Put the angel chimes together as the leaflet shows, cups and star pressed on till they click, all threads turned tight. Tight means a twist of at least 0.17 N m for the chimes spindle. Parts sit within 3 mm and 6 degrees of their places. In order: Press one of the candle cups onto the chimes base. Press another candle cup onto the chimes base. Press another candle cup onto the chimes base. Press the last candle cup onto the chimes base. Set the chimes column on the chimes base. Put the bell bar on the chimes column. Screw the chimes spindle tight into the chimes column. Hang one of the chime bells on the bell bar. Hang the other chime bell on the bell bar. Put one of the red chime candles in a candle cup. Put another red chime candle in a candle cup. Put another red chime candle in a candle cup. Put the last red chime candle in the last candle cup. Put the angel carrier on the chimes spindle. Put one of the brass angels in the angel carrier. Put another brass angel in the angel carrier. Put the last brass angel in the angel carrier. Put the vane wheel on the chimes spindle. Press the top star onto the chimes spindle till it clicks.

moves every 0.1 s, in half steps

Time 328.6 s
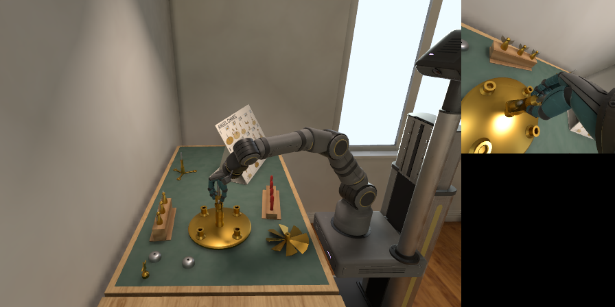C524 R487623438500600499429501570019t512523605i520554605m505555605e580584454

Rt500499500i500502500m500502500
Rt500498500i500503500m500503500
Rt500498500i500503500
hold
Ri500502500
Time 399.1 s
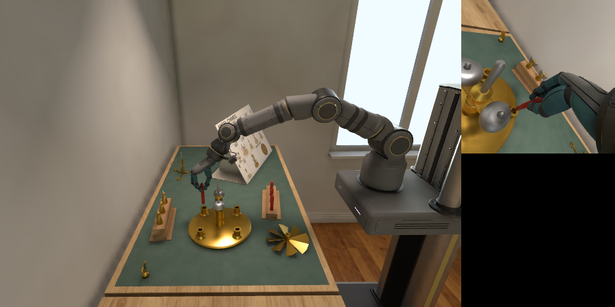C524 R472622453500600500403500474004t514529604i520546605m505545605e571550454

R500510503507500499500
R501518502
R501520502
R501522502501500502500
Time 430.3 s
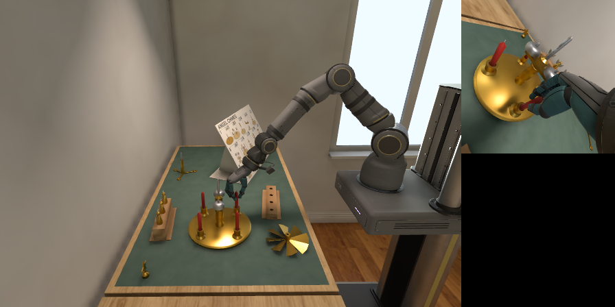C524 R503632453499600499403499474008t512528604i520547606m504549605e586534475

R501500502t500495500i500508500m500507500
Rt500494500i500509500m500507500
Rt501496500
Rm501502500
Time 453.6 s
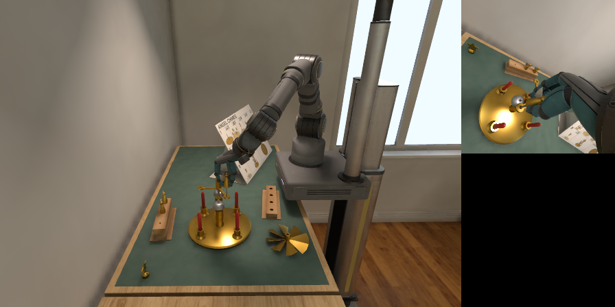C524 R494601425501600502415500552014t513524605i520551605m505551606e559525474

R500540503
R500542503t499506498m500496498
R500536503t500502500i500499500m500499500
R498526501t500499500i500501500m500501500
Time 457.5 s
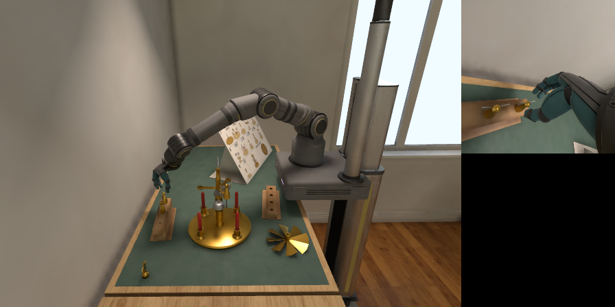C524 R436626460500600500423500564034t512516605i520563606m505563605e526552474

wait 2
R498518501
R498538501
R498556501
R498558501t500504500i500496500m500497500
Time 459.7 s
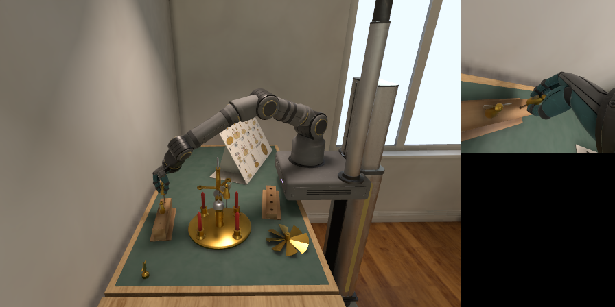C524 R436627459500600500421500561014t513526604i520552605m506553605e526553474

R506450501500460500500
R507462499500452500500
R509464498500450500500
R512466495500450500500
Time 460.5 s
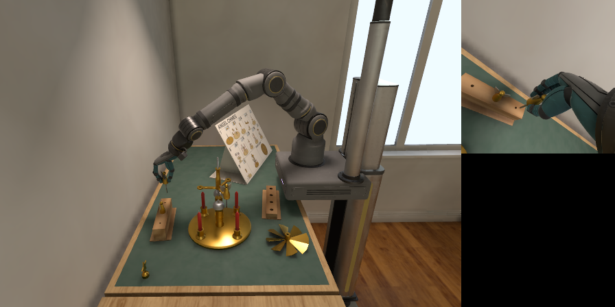C524 R440615457500600500401500511014t513526604i520552605m506553605e532537484

R524476488500452500500
R524478488500452500500
R524478488500450500500
R524480488499450498500
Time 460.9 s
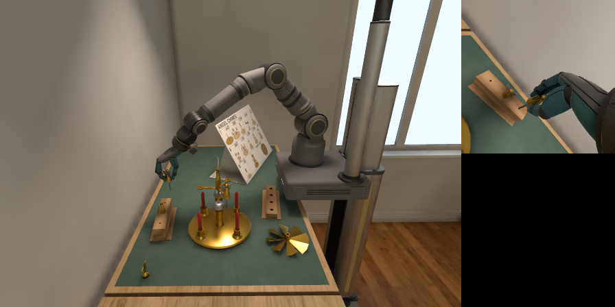C524 R444612455500600501401500483014t513526604i520552605m506553605e534533491

R524478488499450498500
R525480487499450498500
R525480487498450501500
R524478488498450501500
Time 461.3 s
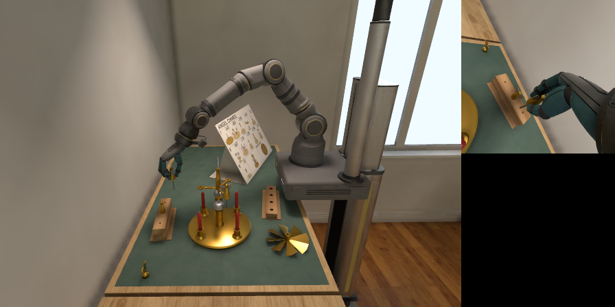C524 R448609453500600500410500456014t513526604i520552605m506553605e534531500

R524478488500450500500e490508563
R524480488500450500500e487514560
R524480488499450498500
R525480490499450498500
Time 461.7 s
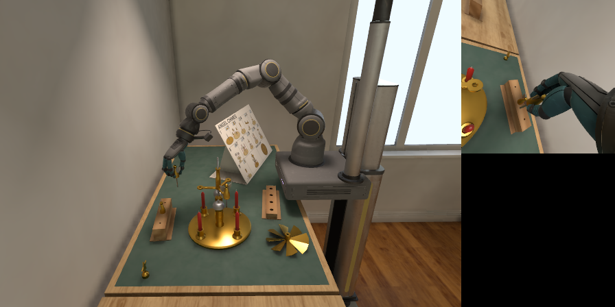C524 R452606450500600500426500433014t513526604i520552605m506553605e532533509

R525478487499450498500
R525480487500450500500
R525480487500450500500
R525480487500450500500
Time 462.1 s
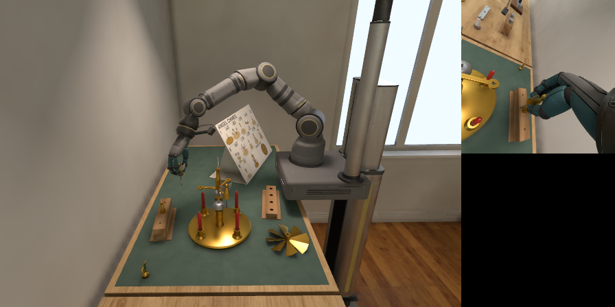C524 R456603448500600500448500415014t513526604i520552605m506553605e530536515

R524480488500450500500
R524480488500450500500
R524480488499450498500
R525480487499450498500
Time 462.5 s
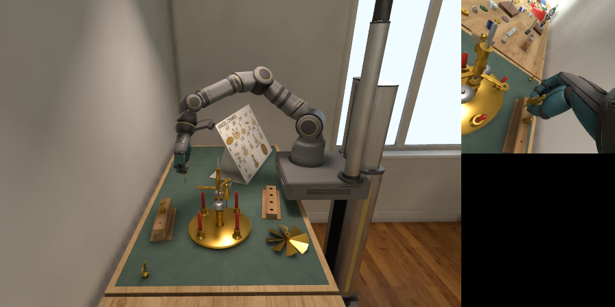C524 R460599446500600500474500403014t513526604i520552605m506553605e527541518

R525480487499450498500
R525480487500450500500
R525480487500450500500
R525480487500452500500
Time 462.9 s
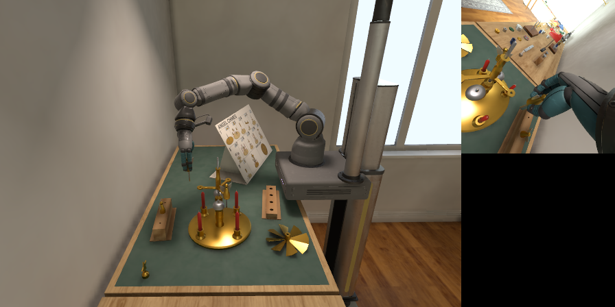C524 R464596444500600500502500400014t513526604i520552605m506553605e523545517

R525480487500452500500
R525480487500450500500
R525480487500450500500
R527482488500450500500
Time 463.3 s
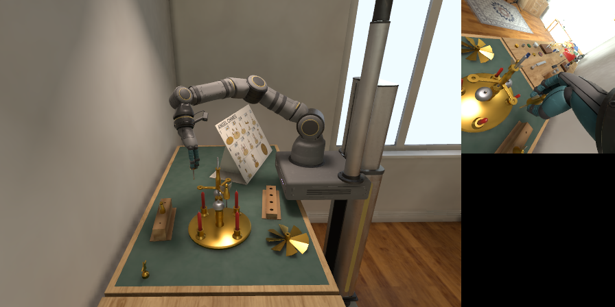C524 R468593441500600500530500405014t513526604i520552605m506553605e520548513

R527490488500450500500t501510498m499494498
R525500487502450499500
R520512489502452499500
R513522494502452499500
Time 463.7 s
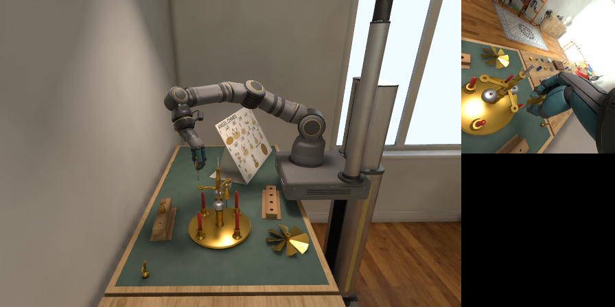C524 R472593439500600500555500417014t513526605i520551605m505553605e518552507

R507522499500462500500
R503516500500476500500
hold
hold
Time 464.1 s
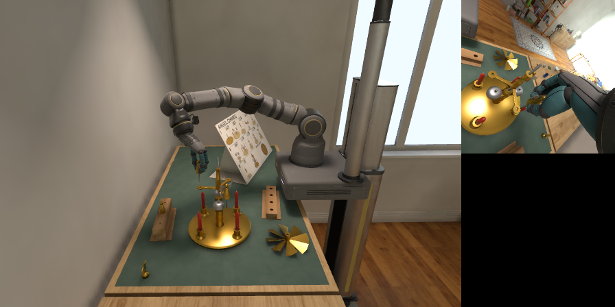C524 R473596439500600500566500425014t513526605i520551605m505553605e516556502

hold
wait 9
R501504504500500497500
R501510507
R499516506
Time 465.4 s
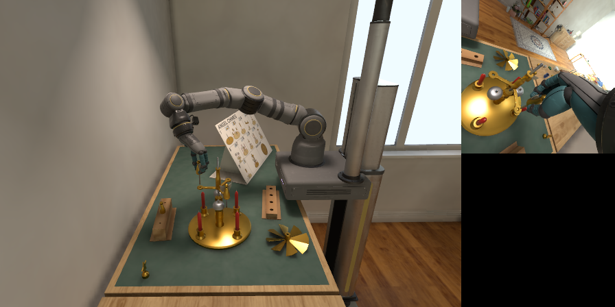C524 R473597439501600501566500425014t513526605i520551605m505553605e516556502

R499518506
R500516503502500499500
R500514503
hold
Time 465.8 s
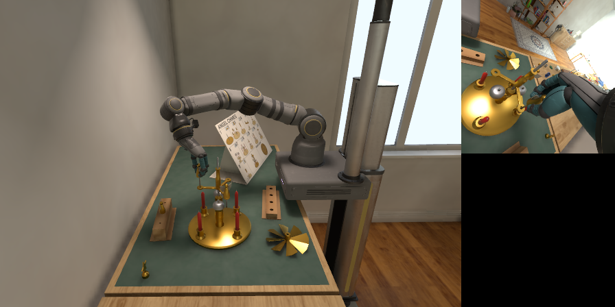C524 R473600440502600501566500425014t513526605i520551605m505553605e516557502

hold
hold
hold
R501514502
R501528502
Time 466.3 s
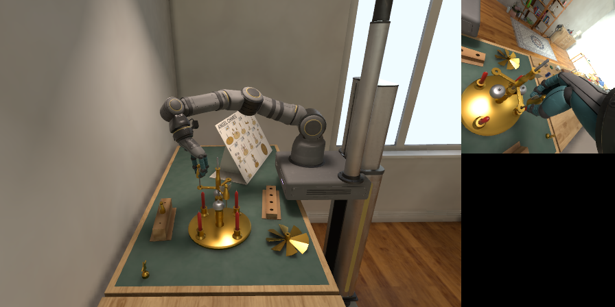C524 R473600440502600501566500425014t513526605i520551605m505553605e516557502

R501540502
R498542501t500508498i499496499m500496498
R500536500t500503499i500499499m500499499
R500526503t500499500i500501500m500501500
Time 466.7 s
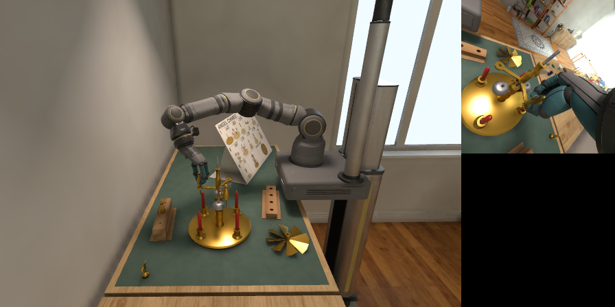C524 R473607439502600501566500425014t512525605i520551605m505553605e515559503

R500514503t500499500i500501500m500501500
R500506503t500498500i500502500m500502500
Rt500498500i500503500m500503500
Rt500494500i500507500m500506500
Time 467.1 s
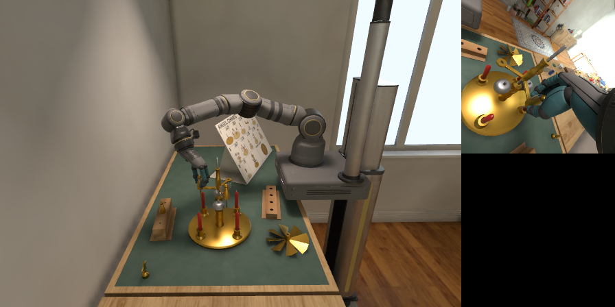C524 R473609440502600501566500425019t512523605i520554605m505556605e515560504

Ri500507500
hold
R501490502
R501472502
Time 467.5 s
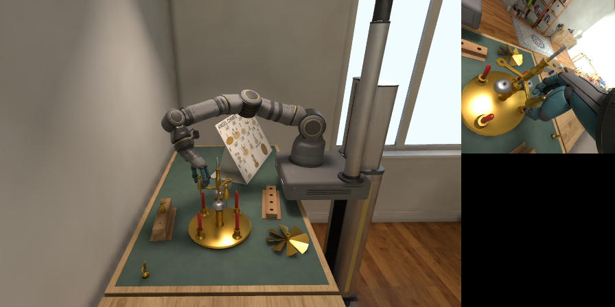C524 R473609440502600501566500425029t512518605i520560605m505560605e515560504

R501448502498502501500t501497500i500502500m500502500
R498428501498508501500e508478501
R493422504500518500500t500498500e508478504
R478434505500530500500e509480505
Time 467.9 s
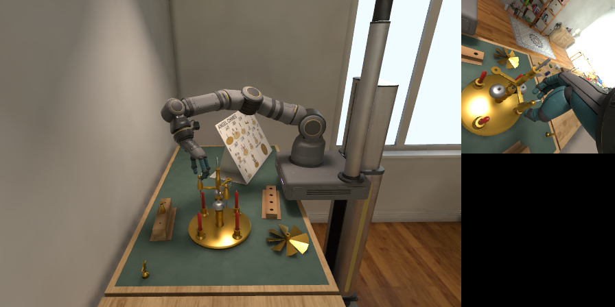C524 R472599439501600501563500423033t513516605i521562605m505562605e516557504

R465460508500542500500
R452492508500548500500
R445514509500550500500
R444528510498550501500
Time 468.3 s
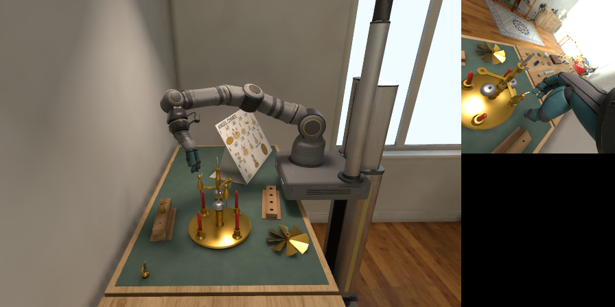C524 R466595440502600501542500409034t513516605i521562605m505562605e516555505

R444534510498550501500
R444536510498550501500
R444536510500550500500
R444536510500550500500
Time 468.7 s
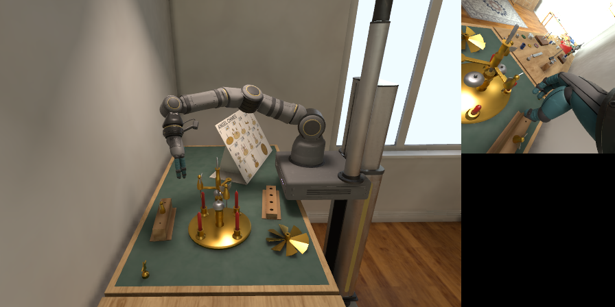C524 R457601442502600500515500401034t513516605i521562605m505562605e516556507

R444534510500550503500
R444534510500550503500
R445536509500548503500
R448540509500548500500
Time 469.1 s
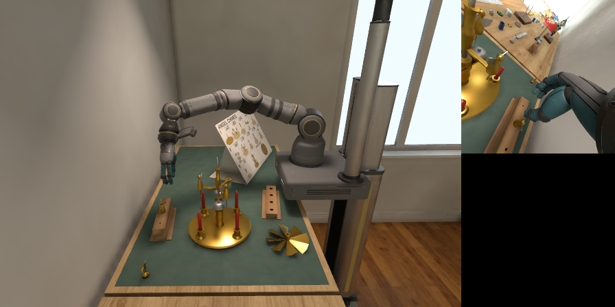C524 R447607443501600500487500401034t513516605i521562605m505562605e516557508

R452544508500550500500
R457548507501550502500
R464552506500550503500
R471556506500550503500
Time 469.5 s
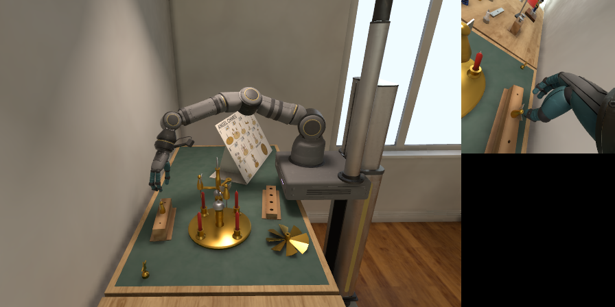C524 R440615444501600500460500408034t513516605i521562605m505562605e515558507

R481558505498546501500
R490554503500542500500
R494542502501532502500
R498524501501520502500
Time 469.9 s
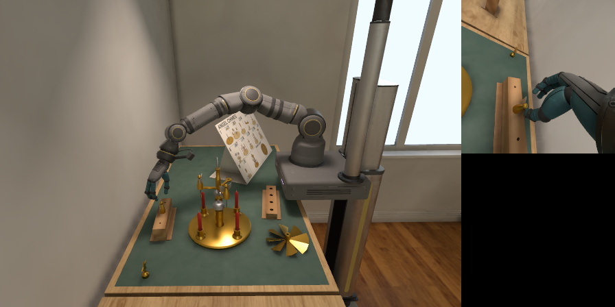C524 R437624445501600500439500421034t513516605i521562605m505562605e516557506

hold
hold
hold
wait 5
R501520502
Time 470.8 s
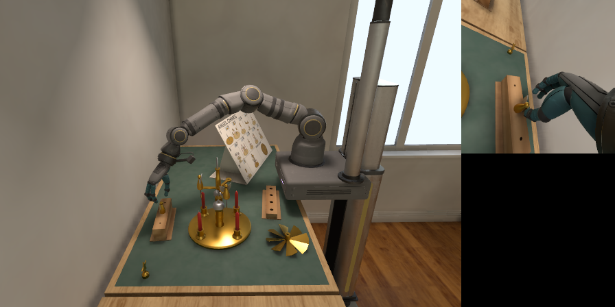C524 R437626445500600500436500423034t513516605i521562605m505562605e516556505

R500540503
R500556503
R500558503t500504500i499497500m500498500
R501550502t500506500i499495500m500495500e490530503
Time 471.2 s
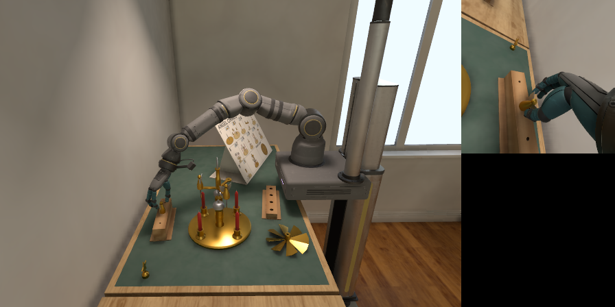C524 R437633445500600500436500423033t513517605i520562605m505562605e515559505

R501538502t500506500i500495500
R501522502t500506500i500495500m500495500
Rt500505500i500495500m500495500
Rt500505500i500495500m500495500
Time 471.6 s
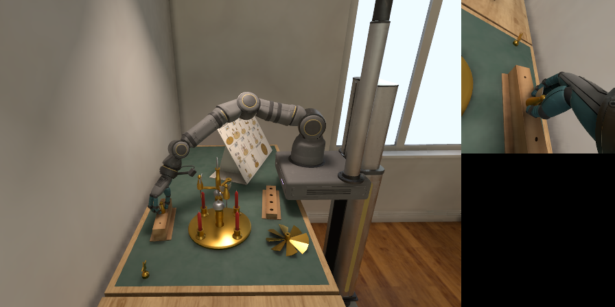C524 R437638445500600500436500423019t513524605i520555605m505556605e514563505

Rt500505500i500495500m501495500
Rt500500499i500499500m501495500
Rt500505498i500498499m500499499
Rt501510497i499497498m499498498
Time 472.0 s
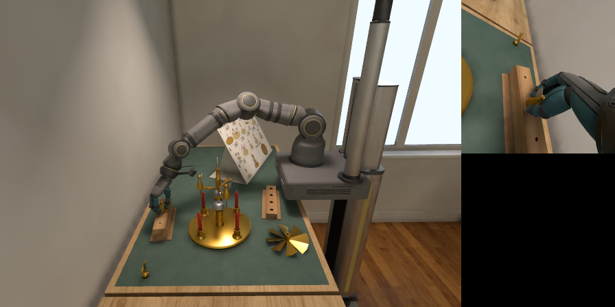C524 R437638445500600500436500423016t513524605i520553605m506552606e514562505

Ri499497499
R498488501
R498472501t501508498m500497499
R498444501i499495499
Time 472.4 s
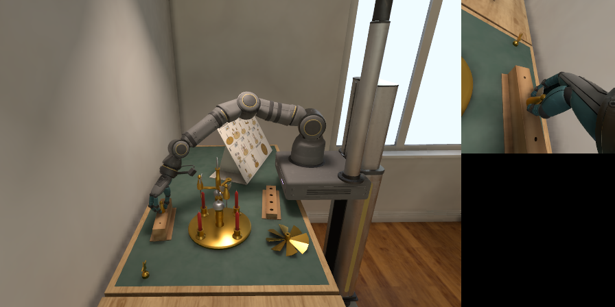C524 R437637445500600500436500423014t513527604i520554605m505553605e514562505

R501418502500498500500
R513400510500488500500
R533390522500474500500
R560398539500462500500t501509498m500497499
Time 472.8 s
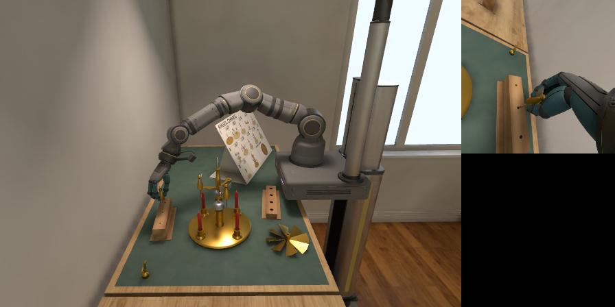C524 R439623446500600500440500420014t513526604i520553605m505553605e517555508

R584414555499456498500t501510497i500495498m500496498
R600430563499454498500i500494498
R612438561499452498500
R619440550500452500500t501510497m500496499
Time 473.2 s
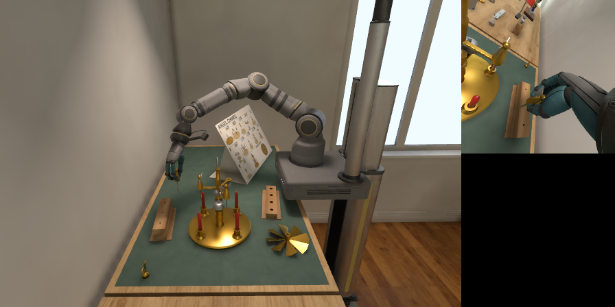C524 R453610455500600500461500408013t513527604i521553605m505553604e525545522

R623438534502452499500e563460567
R627438513502452499500
R627440491500452497500
R622444475500454497500
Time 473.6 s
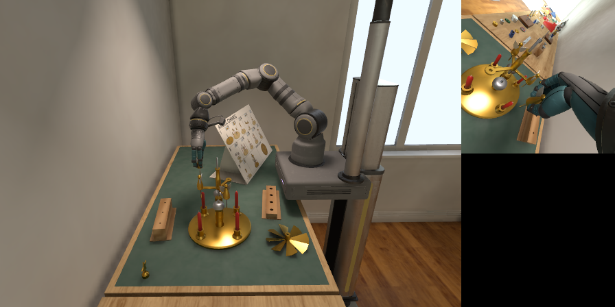C524 R473600458499600500487500401013t513527604i521553605m505553605e535538532

R613448467500456497500
R600460467500460497500
R586476469499466498500
R563498476499472498500
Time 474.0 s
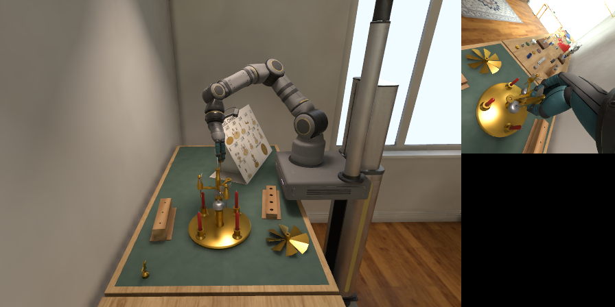C524 R491593453500600500510500401013t513527604i521553605m505553605e540535533

R538516487500480500500
R518524493500486500500
hold
R500508500499496498500
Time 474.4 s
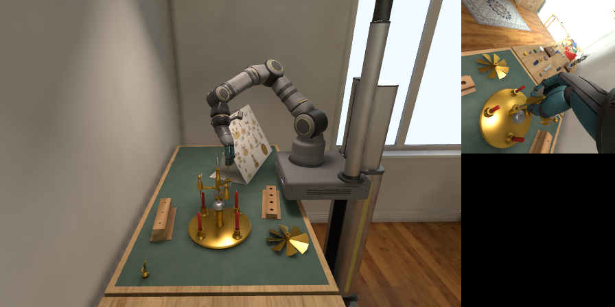C524 R496595451499600500520500402013t513527604i521553605m505553605e539536534

hold
hold
hold
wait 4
R501506502503504500500
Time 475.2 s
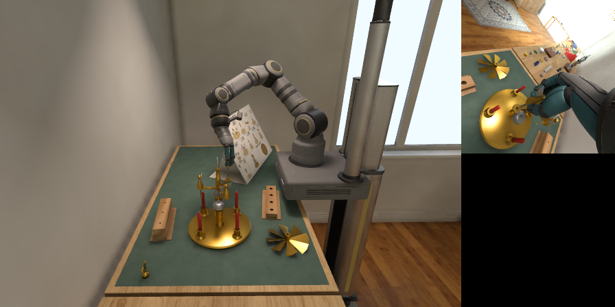C524 R495596451500600500520500402013t513527604i521553605m505553605e538536534

R501512502504506502500
R501516502504506502500
R501518502
R501516502501502502500
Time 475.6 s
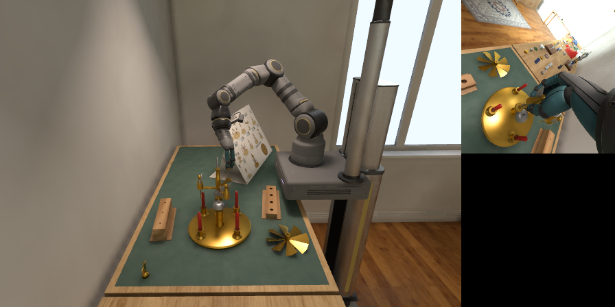C524 R496598451499600502517502402013t513527604i521553605m505553605e539536533

R498514501
R498508501
hold
hold
hold
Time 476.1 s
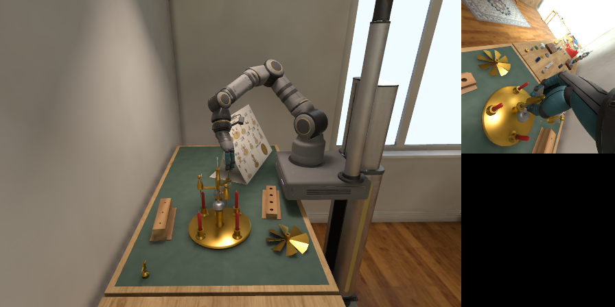C524 R496600451499600502517502401013t513527604i521553605m505553605e539536533

R500514500
R500530500
R500542500
R498542501t501508498i499496499m500497499
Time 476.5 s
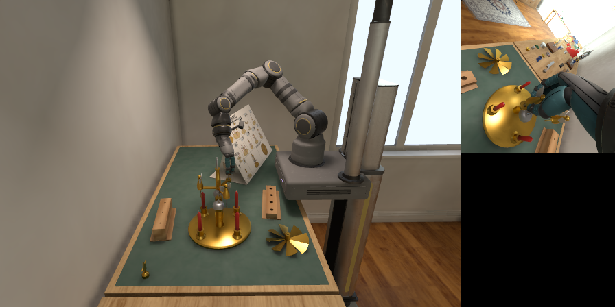C524 R496605451499600502517502401013t513527604i521553605m505553605e538537533

R500534503t500503500i499499500m500499500
R500526503t500499500i500501500m500501500
Rt500499500i500501500m500501500
Rt500498500i500502500m500502500
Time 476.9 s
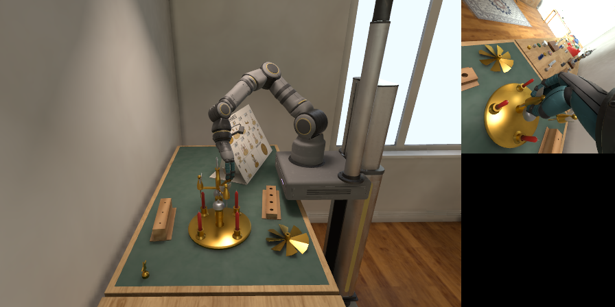C524 R496609451499600502517502401017t513525605i521554605m505554605e536538533

Rt500498500i500503500m500503500
Rt500494500i500506500m500506500
Rt500494500
hold
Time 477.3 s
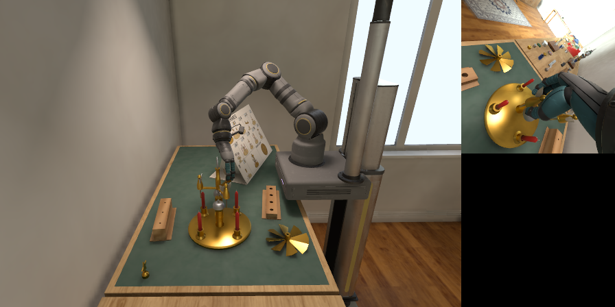C524 R496609451499600502517502401028t512519605i521560605m505560605e536538533

hold
R500482500
R500460500
R500428497i499500500
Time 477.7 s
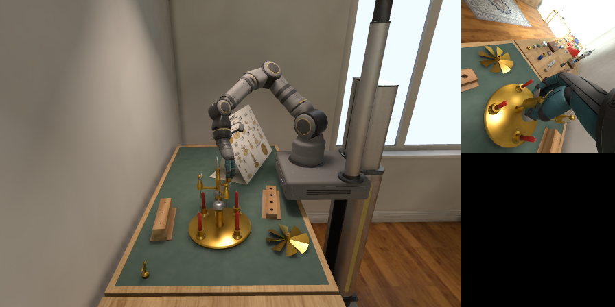C524 R496605451499600502517502402029t512518605i521560605m505560605e537537533

R504408489499500498500
R513410466
R524430441496500498500
R528460433
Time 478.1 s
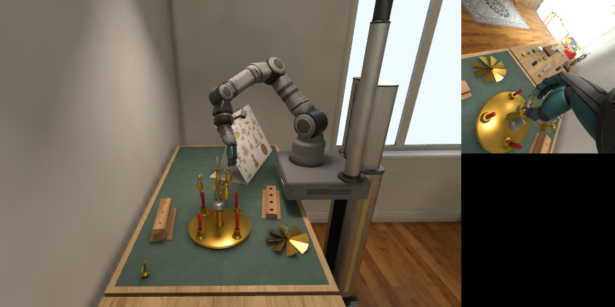C524 R498592445499600501517501401030t512518605i520560605m505560605e540533531

R523486443
R514498463499500498500
R506502482
hold
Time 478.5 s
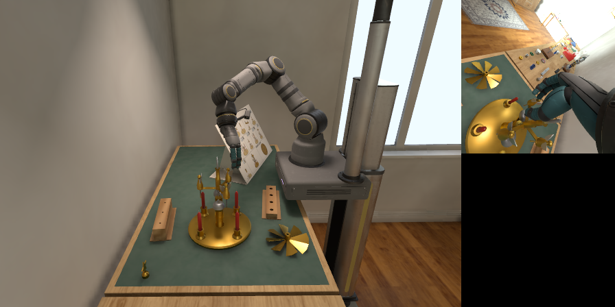C524 R501591439500600501517501401030t512518605i520560605m505560605e539532526

hold
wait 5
R498478501500514500500
R498456501500528500500
R496436501500540500500
